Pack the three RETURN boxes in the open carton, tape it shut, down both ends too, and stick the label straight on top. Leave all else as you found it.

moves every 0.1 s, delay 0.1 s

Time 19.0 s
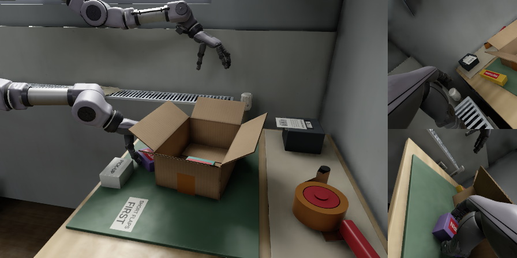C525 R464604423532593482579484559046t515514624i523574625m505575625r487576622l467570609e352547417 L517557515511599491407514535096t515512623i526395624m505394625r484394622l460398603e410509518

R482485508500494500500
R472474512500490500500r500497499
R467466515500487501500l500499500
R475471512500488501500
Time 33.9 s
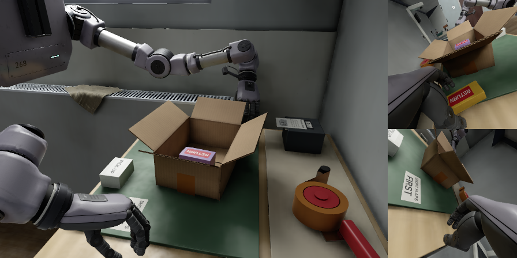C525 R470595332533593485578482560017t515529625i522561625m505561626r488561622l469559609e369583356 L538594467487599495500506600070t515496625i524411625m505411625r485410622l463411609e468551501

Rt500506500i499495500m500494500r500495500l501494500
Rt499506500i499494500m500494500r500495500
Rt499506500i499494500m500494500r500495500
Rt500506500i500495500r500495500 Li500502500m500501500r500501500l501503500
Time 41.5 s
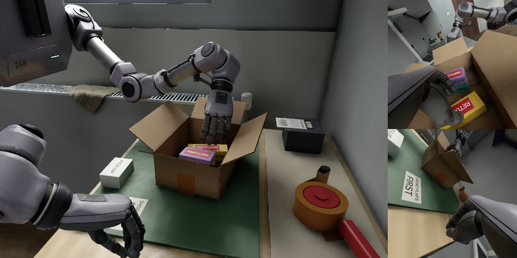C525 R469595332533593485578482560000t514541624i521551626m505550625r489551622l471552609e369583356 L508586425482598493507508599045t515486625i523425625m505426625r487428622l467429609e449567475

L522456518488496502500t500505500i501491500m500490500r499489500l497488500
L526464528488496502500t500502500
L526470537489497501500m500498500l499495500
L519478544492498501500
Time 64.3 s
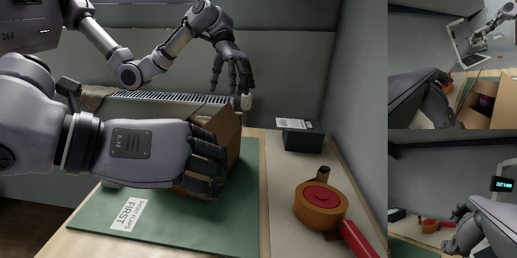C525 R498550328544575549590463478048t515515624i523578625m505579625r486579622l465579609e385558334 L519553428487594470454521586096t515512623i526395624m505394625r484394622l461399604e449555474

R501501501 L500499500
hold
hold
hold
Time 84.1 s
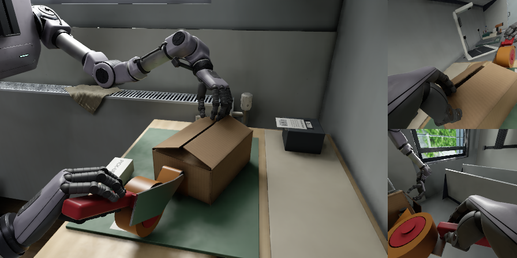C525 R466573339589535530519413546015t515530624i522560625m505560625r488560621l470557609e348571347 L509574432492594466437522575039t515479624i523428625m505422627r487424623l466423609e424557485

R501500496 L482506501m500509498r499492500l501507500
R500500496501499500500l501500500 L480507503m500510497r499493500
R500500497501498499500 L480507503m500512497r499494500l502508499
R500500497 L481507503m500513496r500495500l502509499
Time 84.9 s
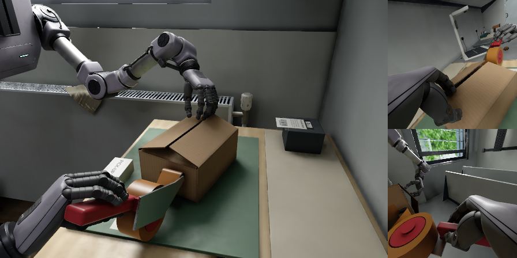C525 R467573336588534534516413548015t515530624i522560625m505560625r488560621l470558609e354569347 L499575434493594466438522575039t515479624i523428625m505422626r487426622l466426609e416568484

Lm500518495
Lm500518495
Lm500519495r499493500l501507500
R497501500 Lm500520494l501507501
R496501500 Lm500521494
R496501500 Lr499492501
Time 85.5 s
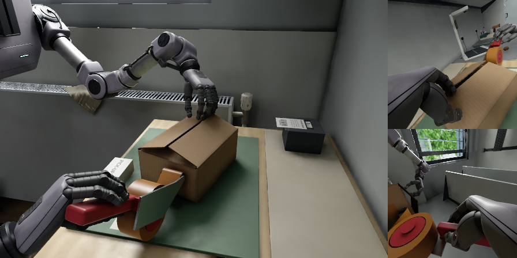C525 R467573336588534534516413548015t515530624i522560625m505560625r488560621l470558609e354569347 L499575434493594466438522575038t515479624i523428625m505424626r487428621l467428609e416567484

Lm500521493l501504500
Lm500521493
Lm500522493r499491502
Lm500522492l501503499
L497507501r499490502 B498500500
L500507500m500523492l500501499 B496500500
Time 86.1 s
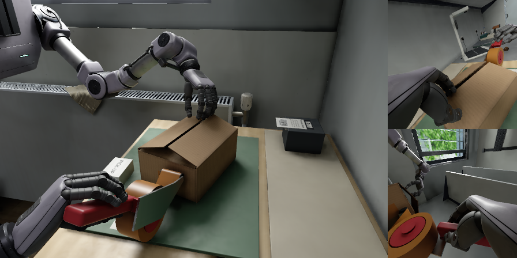C525 R467573336588534534516413548015t515530624i522560625m505560625r488560621l470558609e354569347 L499575434493594466438523575037t515479624i523428625m505425626r487429621l467430610e417567484

L502507500m500523491r499489502 B493500501
L505508499l500499500 B490500501
L507508498m500523491r499488502 B488500501
L508508499l500498500 B486500500
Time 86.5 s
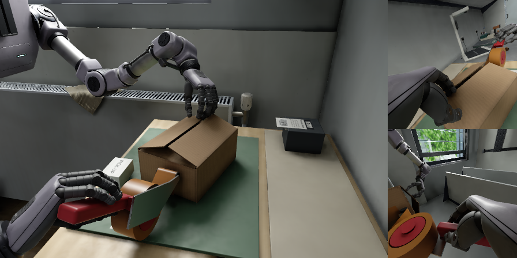C525 R464573337588534534516413548015t515530624i522560625m505560625r488560621l470558609e351569347 L499574434493594465438523575037t515479624i523428625m505426626r487429621l467430609e416565485

Rt505539482l501499500 L509508498m500524491l500498500 B486500500
L509509498m500524490r499488502l500498500 B486500501
L509509497m500525490r499487502 B486500501
Rl501498499 L507509498l500499500 B487499501
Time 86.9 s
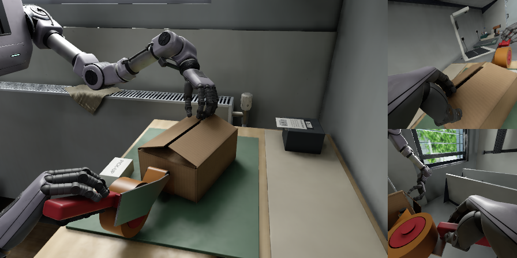C525 R458573339587534534515413548015t515530624i522560625m505560625r488560621l470558609e345569349 L499574434493594465437523575037t515479624i523428625m505425626r487429621l467428609e414559487

L505509499 B489499501
L503509499m500526489r499487502 B492500501
L500509500 B494500500
L498509501m500526489
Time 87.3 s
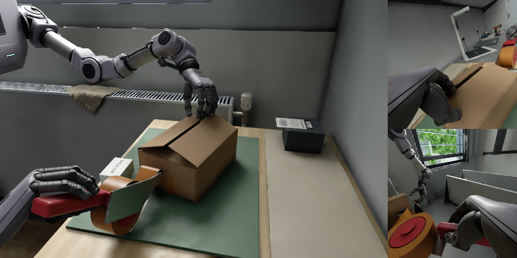C525 R454573340587534534515413548015t515530624i522560625m505560625r488560621l470558609e341569350 L499574434493594465437523574037t515479624i523428625m505425626r487428622l467427609e412554488

L496510502m500527489r499487502
L495510502501502503500
Lm500527488
hold
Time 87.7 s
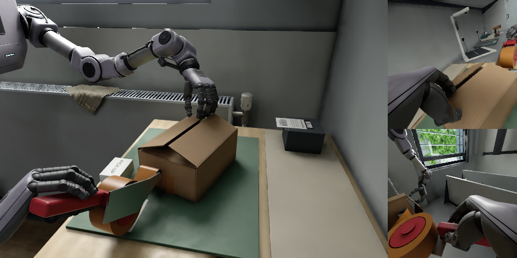C525 R453573340587534534515413548015t515530624i522560625m505560625r488560621l470558609e340569350 L499574434493593465437523574037t515479624i523428625m505426626r487429622l467427609e412553488

L495510502502501503500r499486502
hold
Lm500527488r499485502
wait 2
R499500503501504500500 L499506501501501502500
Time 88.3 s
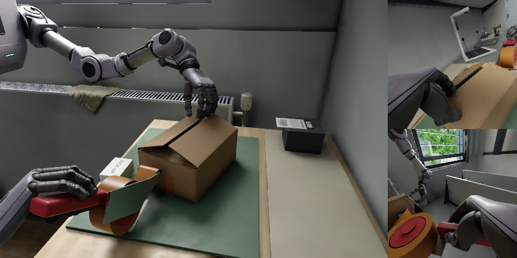C525 R453573340587534534515413548015t515530624i522560625m505560625r488560621l470558609e340569350 L499574434493593465437523574037t515479624i523428625m505427625r487429622l467427609e412553488

R500500505501508500500 L500511500501502503500r499484501
R499501507501509500500 L500518501502503505500m500525488
R500500506501509499500 L499523502503503507500m500523489
L499525502503503508500m500523490r498477503
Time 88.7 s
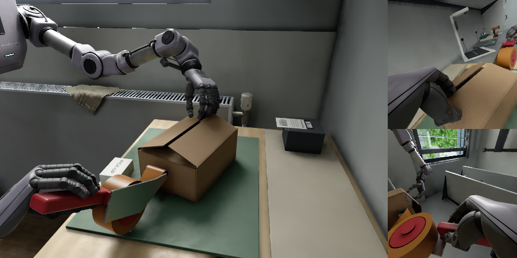C525 R454573342590535525521413545015t515530624i522560625m505560625r488560621l470558609e335572350 L501575433491593465438522576035t515479624i523428625m505430624r488436619l467427609e414550489

L498524503503503507500m500523490r498475504
R499500500501500500500 L497525504m500521492r498473505
Lt500499500m500519493r497471505
Lt500498500r497467505
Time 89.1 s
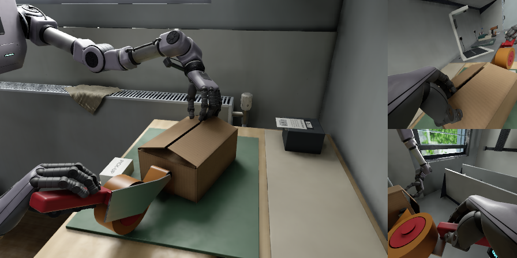C525 R454574342591534522522413545015t515530624i522560625m505560625r488560621l470558609e333573351 L501575432488593466439520577035t515480624i523428625m505433623r488440617l467427609e416544489

Lm500517494r497465505
R499499501 Lt501497500m500517495
Lm500516496r497464505
L495519505t501501500i500497500m500512497r497461504l499497500
L496507505t500506500i501493500m500507499r496451501l499493500
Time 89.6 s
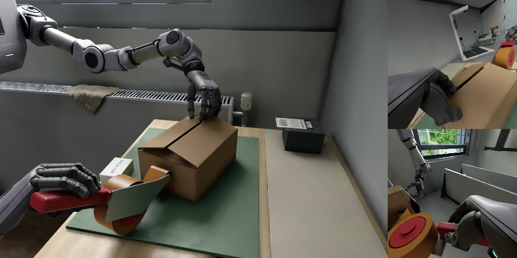C525 R454574342591534522522413545015t515530624i522560625m505560625r488560621l470558609e333573351 L501575432488593466439520576033t515479624i523428625m505432623r488439618l466427609e416545489

L496495504t500510500i501490500m500502499r496453501l498491500
L497484501t499512500i501489500m500501499r495450496l498490500
L498479498501501504500t500512500i501489500m500499498r496458493l498489499
L499479496501498503500t500512500i501489500m500495499r497464490l499493499
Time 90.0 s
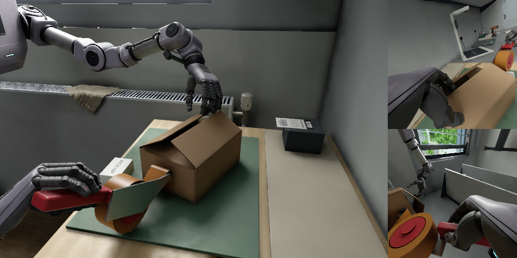C525 R454574343591534522522413544015t515530624i522560625m505560625r488560621l470558609e333573351 L501569434486594468438518577055t515490625i524416626m505423625r485402621l464414609e417543489

L502479496501494502500t500511500i501489500m500484501r498479491l499494499
L506478496501489500500t500509500i501492500m500482501r500496499l499496499
L510483494501487499500t500505500m500486500r502515507l499497499
L514487490501487500500r503526510
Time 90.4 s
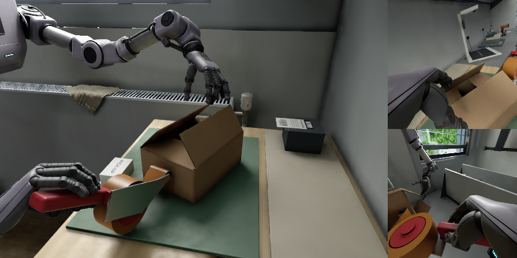C525 R454574342591534522522413544015t515530624i522560625m505560625r488560621l470558609e333573350 L502561432489594467429516569082t515503625i525403626m505407626r482376613l462406607e417540487

L513491490500490500500r502522507
L507495495500495499500m500499500r501513503
L502500499
Lr500502500
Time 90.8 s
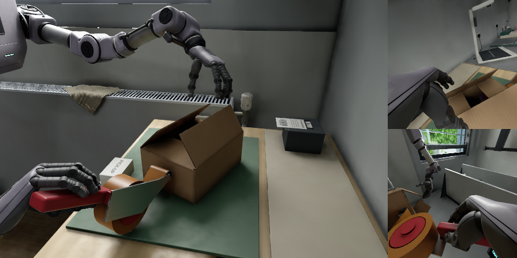C525 R454574342591534522522413545015t515530624i522560625m505560625r488560621l470558609e333573351 L507557429493594467422516560086t515504625i525403626m505403625r485401622l462405607e417535484

L500501500500500500500
L504501496501498497500t500497500i500503500m500504500r500502500l501503501
L509503490502495493500t500496500i500504500m500505500r500505500
L509508488502495492500t500496500i500504500
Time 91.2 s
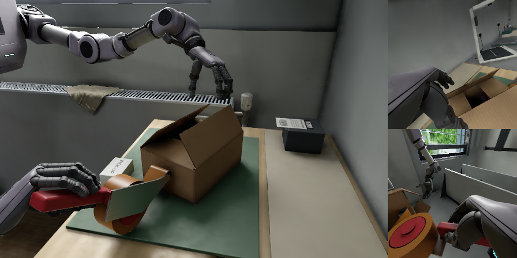C525 R454574342591534522522413544015t515530624i522560625m505560625r488560621l470558609e333573351 L508558429497595467421517559082t515502625i525405626m505405625r485404622l462407607e416535483

L506515492501497494500i500501500m500501500
Rm500486493l501499500 L504519497501499497500t500489501i500505501m500503500
L502520499t500501500i500499500m500501500
L500520501501501501500t500494500i500503500m500502500
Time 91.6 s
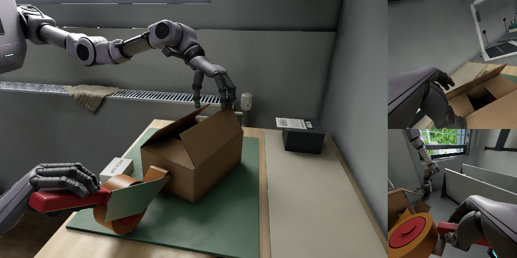C525 R454574342591535522522413544015t515529624i522560625m505560625r488560621l470558609e333573351 L510564426505595469420522556071t515495625i525409626m505409625r485407622l462408608e415537481

L498520502502500503500t500504499i500499499m500499500
L494519504503498504500t500500499i500499500m500501500r500503500l501503501
L490518506503496505500t500497500i500500501m500503500r500505500l501505502
L487517506503494506500t500496500m500503500r500501500
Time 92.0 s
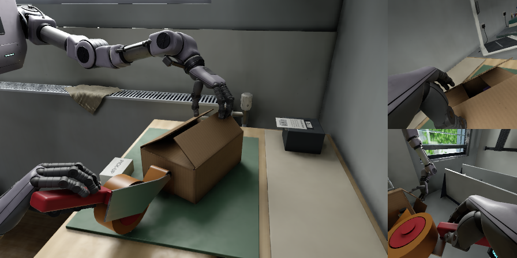C525 R454574342591534522522413545015t515529624i522560625m505560625r488560621l470558609e333573351 L509572427501596472418517555074t515497624i525408626m505408625r485408622l463409608e414539481

L486517507503493506500i500502500m500504500r500501500l501504501
L488519506503494505500t499500500m500503500
L492521504503496505500t499502500i500500499m500501500r500501500l499495498
L494519503502497504500t499503500
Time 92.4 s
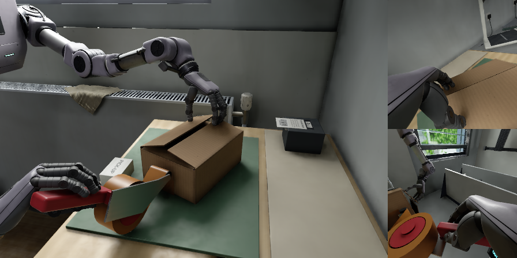C525 R454574342591534522522413545015t515529624i522560625m505560625r488560621l470558609e333573351 L505577430497597476413509548069t515493624i524410626m505408625r485407621l464414610e410547479

hold
L495512502t500505500i500499500m500500501
Rt506538482l501498499
Lt499507500
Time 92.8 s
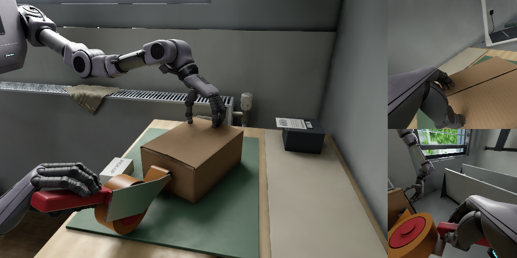C525 R454574342591534522522413545015t515529624i522560625m505560625r488560621l470558609e333573351 L504579430495597477412507547067t516491624i525409626m505408625r485407621l463408608e410547479

hold
R495499504500503500500 L496511501
R490498511498508501500l501499500 L496513501
R490499516498508502500
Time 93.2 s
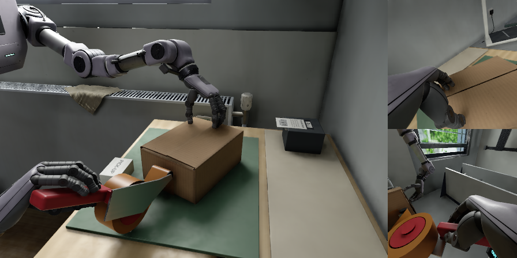C525 R454573343592535519524414545015t515529624i522560625m505560625r488560621l470557608e331573350 L505579430495597477412507547067t516491625i525409626m505409626r485408622l463408608e410547479

R497500515 L495513502m500499500
R504500512
R506499511
R504495510501500499500 Lt499507500
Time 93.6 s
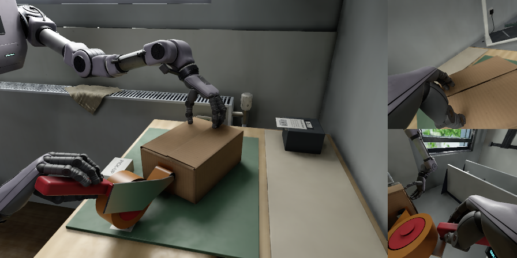C525 R454573348592537513528415545016t514529624i522559625m505560625r488560621l470558609e325576351 L505579430495597477412506547067t516491625i525409626m505408625r485408621l463408608e410547479

R501488507
R500482504t509541481i499483492m500488494r500495498l502497499
R499480502
R499480503
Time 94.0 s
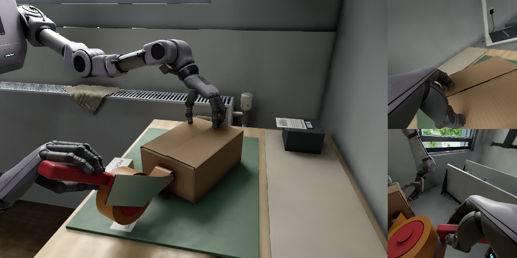C525 R455568350592537512528415545016t513527624i521557624m505558625r488560621l469559609e326576352 L505579430495597478412506547067t516491625i525409626m505408625r485408621l463408608e410546479

R499480503
R502478507499499501500
R506472513494499504500t510542481i499485493m500489494l501497499
R510468518490499507500
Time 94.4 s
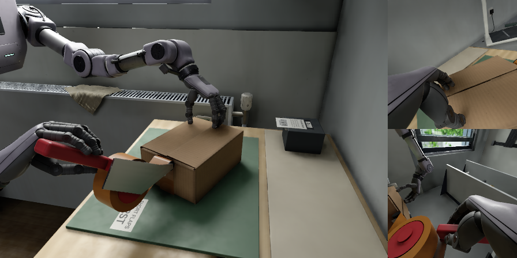C525 R455559351591540511530418549016t513527624i521557624m505558625r488560621l469559609e327574350 L504579430495597478412506547067t516491625i525409626m505408625r485408621l463408608e410546479

R511469520488500508500
R512473520488501508500
R511476519487501509500t507540482i498480491m500488494l501499500
R510478518486500509500
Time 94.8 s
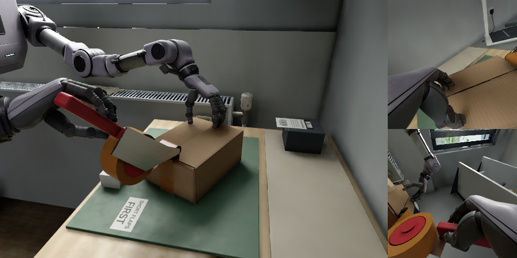C525 R461547358584553502540434563015t517529624i522560625m505559625r488559620l470557608e340576356 L505579430495597478412506547067t517491625i525409626m505408626r485408621l463408608e410546479

R511480518486500509500
R511482519486500510500t504539482r500497499l499501500
R512485520486500510500
R512486520486500509500
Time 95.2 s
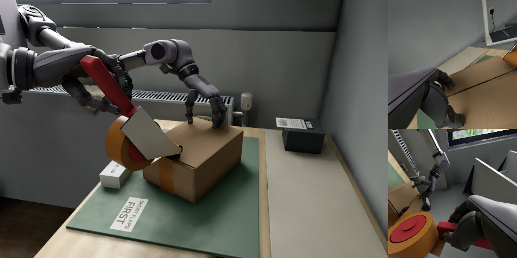C525 R466539366576565489549455575015t518529624i522560625m505559625r488558620l470557608e361574368 L505579430495597478412506547067t517491625i525409626m505408625r485408621l463408608e410546479

R513487522486501510500
R513489522486501510500
R513489524486500510500
R513490524486500510500
